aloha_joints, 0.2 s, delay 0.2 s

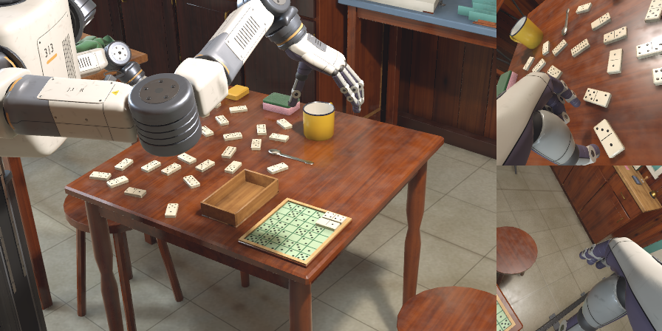R joints 90 14 -76 86 -126 91 -113, 624 17 375, 0 0 -100, 100 0 0, 96, tips 15 -12 123, 21 106 124, 4 106 125, -13 107 122, -28 104 102. L joints -50 14 59 110 78 -64 -56, 154 534 54, 2 0 -100, -100 8 -2, 38, tips 15 -10 125, 15 -83 125, 6 -43 74, -10 -40 66, -22 -39 59. Torso joints 736. Base. Camera 687 -1289 983, -14 86 -49, 99 13 -5
[-0.869, 0.244, 1.029, 1.925, 1.366, -1.125, -0.982, 0.39, 0.015, -0.010, 0.125, 0.015, -0.083, 0.125, 0.006, -0.043, 0.074, -0.010, -0.040, 0.066, -0.022, -0.039, 0.059, 1.570, 0.240, -1.322, 1.497, -2.199, 1.586, -1.969, 1.00, 0.015, -0.012, 0.123, 0.021, 0.106, 0.124, 0.004, 0.106, 0.125, -0.013, 0.107, 0.122, -0.028, 0.104, 0.102, 0.736, 0.000, 0.000, 0.000]

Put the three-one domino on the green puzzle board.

[-0.868, 0.140, 1.033, 1.957, 1.288, -1.072, -0.913, 0.39, 0.015, -0.011, 0.125, 0.015, -0.083, 0.125, 0.006, -0.044, 0.074, -0.010, -0.041, 0.066, -0.021, -0.039, 0.059, 1.570, 0.239, -1.322, 1.497, -2.200, 1.586, -1.969, 1.00, 0.015, -0.012, 0.123, 0.021, 0.106, 0.124, 0.004, 0.106, 0.125, -0.013, 0.107, 0.122, -0.028, 0.104, 0.102, 0.736, 0.000, 0.000, 0.000]
